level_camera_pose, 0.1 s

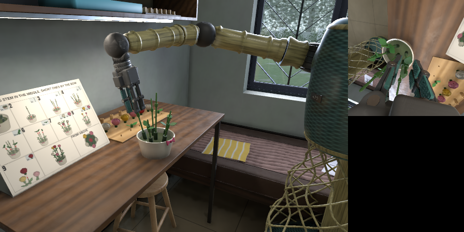R -141 300 921, 25 97 0, -77 21 60, 31. Camera 493, 1 34 94, 100 -2 0
R465575480525597500423521560031

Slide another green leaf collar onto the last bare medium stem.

R465571482525597500422520560031
